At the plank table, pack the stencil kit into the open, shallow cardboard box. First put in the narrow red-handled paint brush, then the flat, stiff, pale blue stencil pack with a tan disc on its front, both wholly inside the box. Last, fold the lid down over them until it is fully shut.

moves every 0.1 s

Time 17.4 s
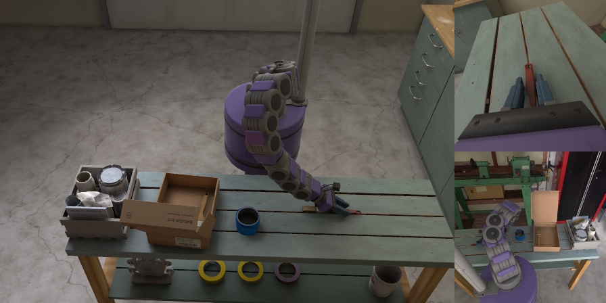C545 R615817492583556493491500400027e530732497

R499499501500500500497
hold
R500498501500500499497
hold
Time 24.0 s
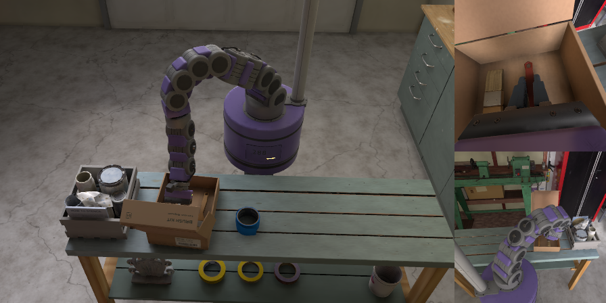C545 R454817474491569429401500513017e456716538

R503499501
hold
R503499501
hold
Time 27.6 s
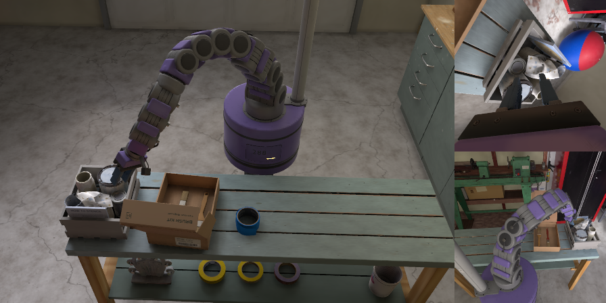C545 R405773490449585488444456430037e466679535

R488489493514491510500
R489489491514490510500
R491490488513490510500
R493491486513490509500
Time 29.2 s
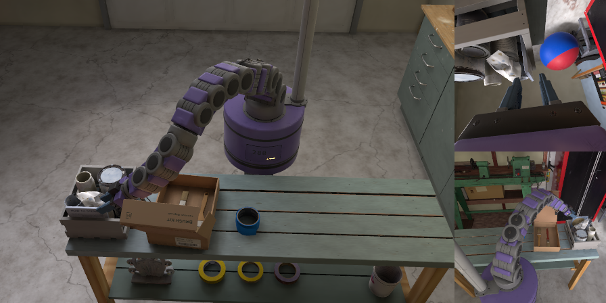C545 R395778467421562504495500400037e476700498

hold
hold
hold
R501498502
hold
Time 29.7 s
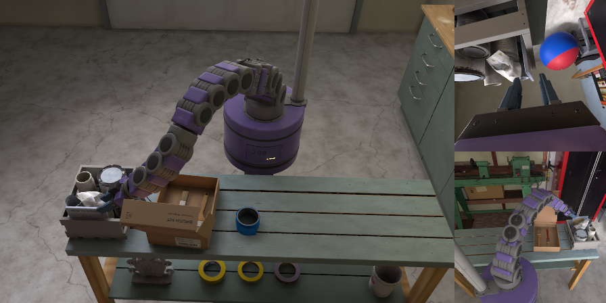C545 R395778467421562504495500400037e476700499

R501498502
hold
hold
R497504502
R493510502
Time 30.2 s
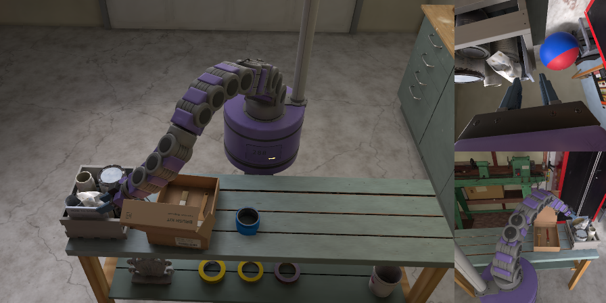C545 R394779468421562504495500400037e476700499

R491513502
R492513502
R492512501
R491511501
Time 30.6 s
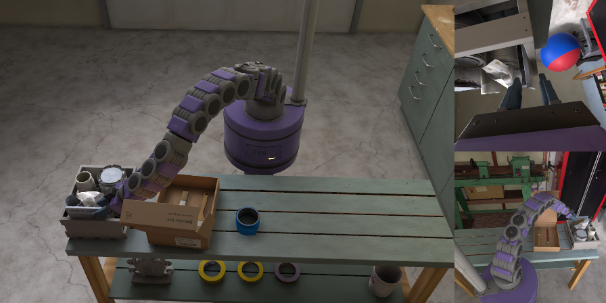C545 R390785468422562504495500400037e472707498

R492510501
R494509501
R497505502
R500501502
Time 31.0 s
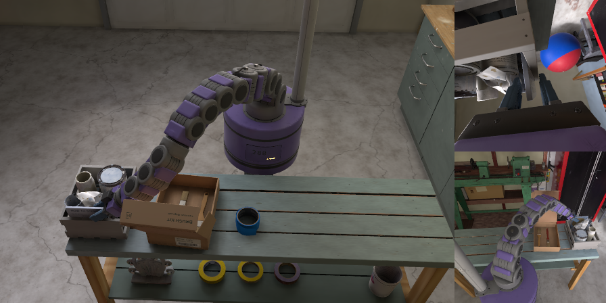C545 R386790468421562504495500400037e470712497

hold
R502498501500499500496
hold
R501498501500500500496
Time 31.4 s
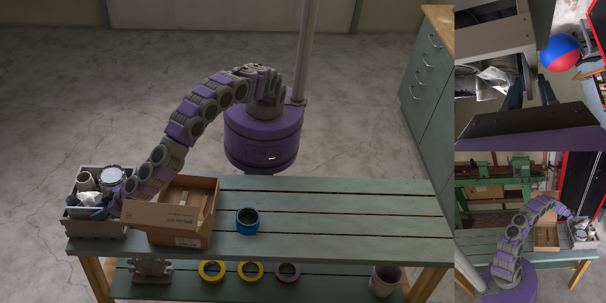C545 R387790468421562503496500400033e470711497

R501498501
R502498501500500501496
hold
R501498501500500500496
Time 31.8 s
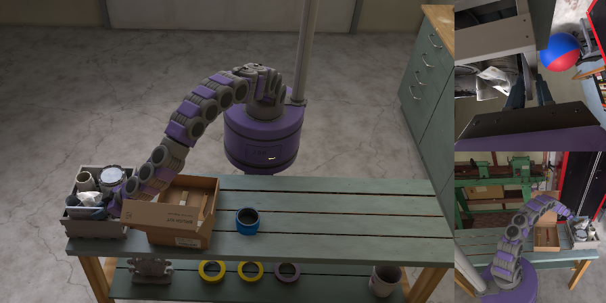C545 R387790468421561503496500400021e470711497

hold
R501498502500500500496
hold
R501498501500500500496
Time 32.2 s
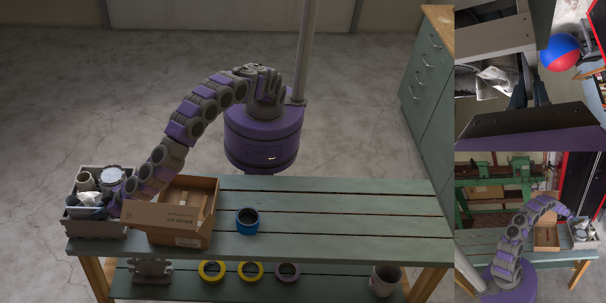C545 R387790468421561503496500400017e470711497

hold
R502498501500500500496
hold
R501496502
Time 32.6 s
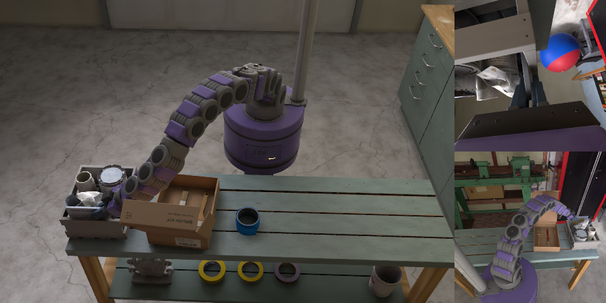C545 R387790468421562504496500400012e470711497

R501485501
R501472501500500500497
R502461502500500500497
R502455502500500500497
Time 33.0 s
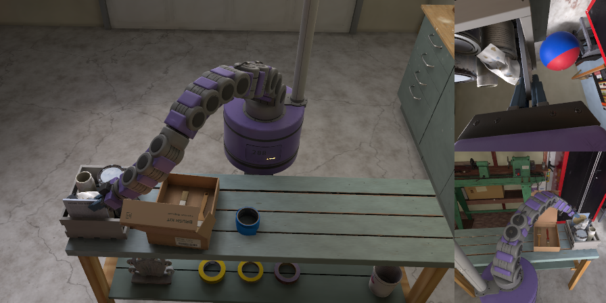C545 R387780468421562504496501400012e471704499

R501452500
R501452501
R501452501
R504452503
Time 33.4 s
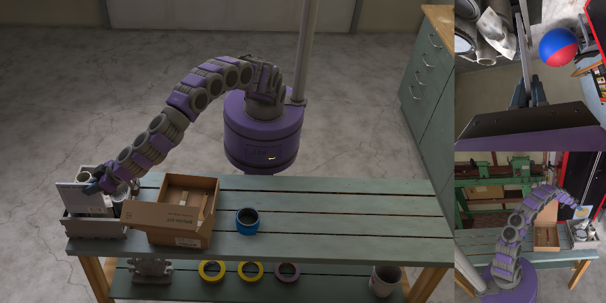C545 R387759468422562503496501400012e474690503

R515462508501501500500
R527471514503501500500
R537483520504501500500
R543494523505502500500e527480505
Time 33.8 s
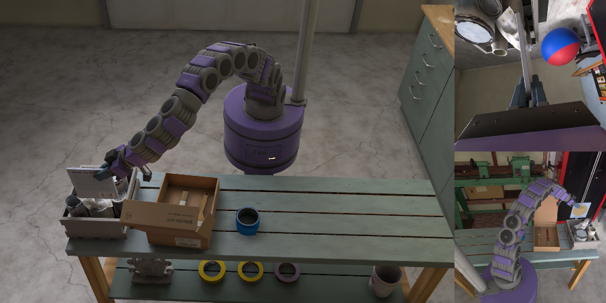C545 R400747474422562506496505400012e481677509

R546499524506502500500
R546503524506502499500
R546504524506502499500
R546506523506503499500
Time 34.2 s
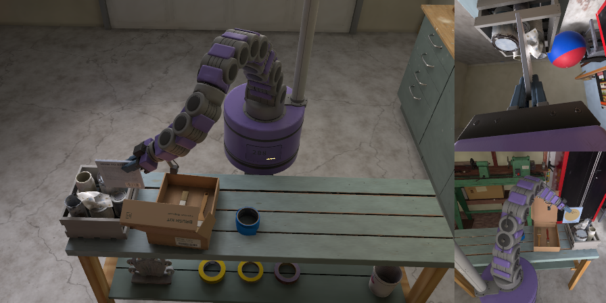C545 R420749485422561513494514401012e495670511

R546508523506503499500
R546511524507503499500e529499497
R544514523507503499500e529503494
R544516522507502499500e528505494
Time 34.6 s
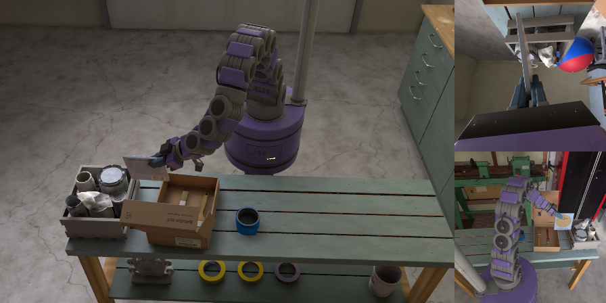C545 R439754495423560522491523403012e509669511

R543517522507502499500e526507494
R543518522507503499500e526510491
R541518521507503499500e524511491
R537517519507502499500e522511491
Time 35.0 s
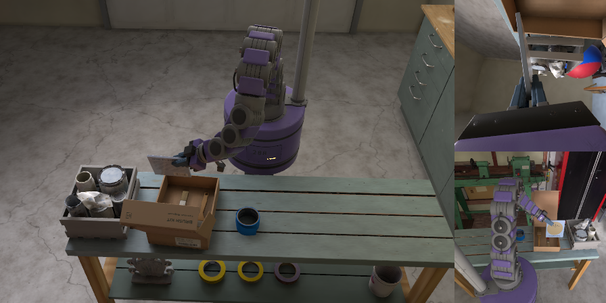C545 R457762503424558529489533406012e521672509

R529513516505502499500e517510493
R520508511504501499500
R510503506
R503500502500501500500
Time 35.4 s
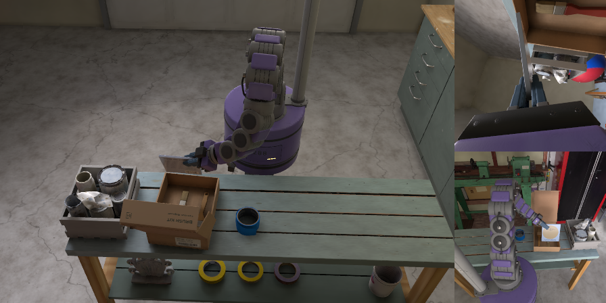C545 R464765507425557533488538408012e526675507

hold
hold
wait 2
R500499501
R500500501
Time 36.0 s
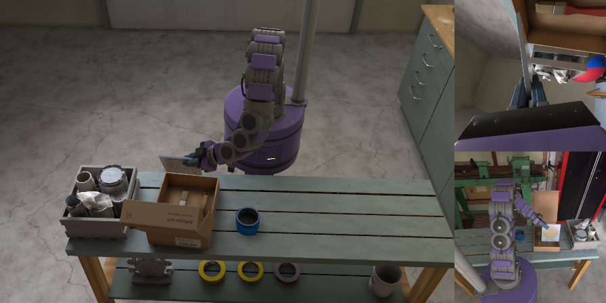C545 R464765507425557533488537408012e526675507

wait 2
R500498501
hold
R500506502
R501519504
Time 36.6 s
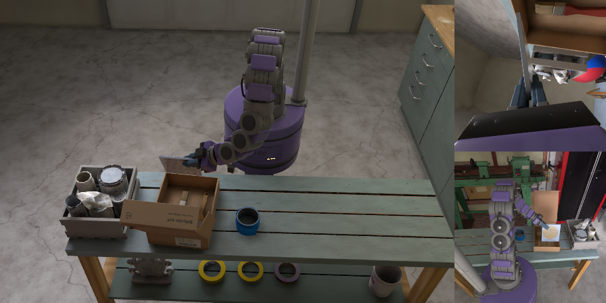C545 R464767507425557533488537408012e526676506

R501531505
R502538506
R502538506e506534481
R502531504e506529485
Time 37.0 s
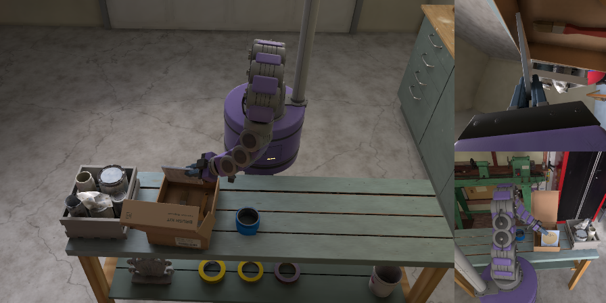C545 R464781509425557534487538408012e527690498

R501523503e503523489
R501517502e501517492
R501510502e501511494
R500504501
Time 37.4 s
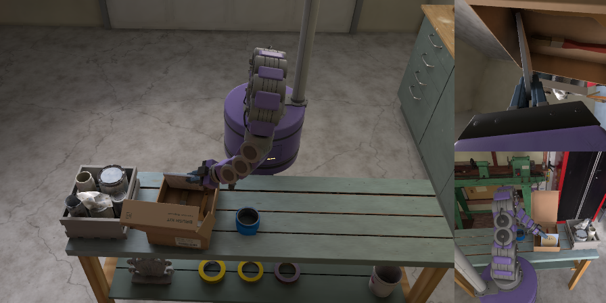C545 R464791510425557534487538408012e529698495

R500499501500500500534
R500498501
hold
hold
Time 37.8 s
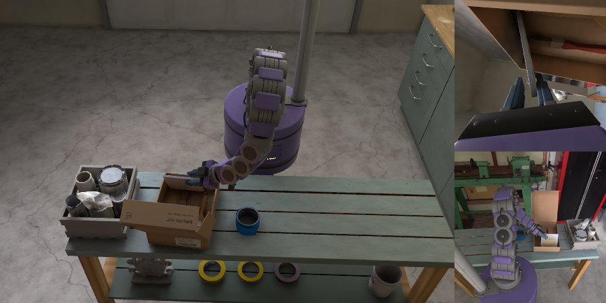C545 R464791510425557534487538408031e528698494

hold
hold
hold
hold
R500500500500501497500
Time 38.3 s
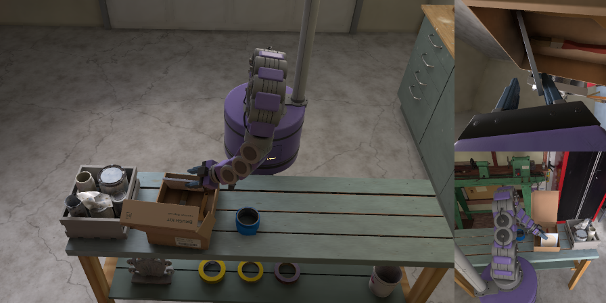C545 R464791510425557534487538408046e528698494

R499503497499503493500
R498506493499504489500
R497508491499505486500
R496509491498507484500
